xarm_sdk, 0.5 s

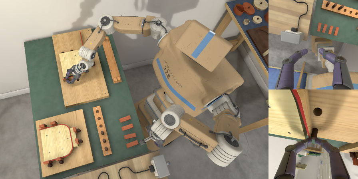R 579 -445 75, 59 -26 -77, 24 96 -14, 8, tips 0 -12 146, 0 12 146. L 361 190 333, 0 0 -100, 0 -100 0, 32, tips 0 24 146, 0 -24 147. Base. Camera 575 246 1327, -25 -30 -92, -85 53 6
right.set_servo_cartesian([579.2, -445.0, 74.8, -169.6, 38.9, 172.5])
right.set_gripper_position(51)
right.move_thumb(0.0, -12.3, 145.9)
right.move_index(0.0, 11.9, 146.1)
left.set_servo_cartesian([360.6, 190.4, 332.6, -180.0, 0.1, 0.0])
left.set_gripper_position(213)
left.move_thumb(0.0, 24.5, 146.1)
left.move_index(0.0, -23.7, 146.5)
base.move(0.0, 0.0, 0.0)

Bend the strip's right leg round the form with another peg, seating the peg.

right.set_servo_cartesian([575.8, -405.4, 107.2, -170.5, 35.3, 179.1])
right.set_gripper_position(195)
right.move_thumb(0.0, -23.2, 146.0)
right.move_index(0.0, 22.6, 146.2)
left.set_servo_cartesian([360.5, 189.2, 332.8, -179.9, 0.1, 0.0])
left.set_gripper_position(218)
left.move_thumb(0.0, 25.2, 146.6)
left.move_index(0.0, -24.1, 147.0)
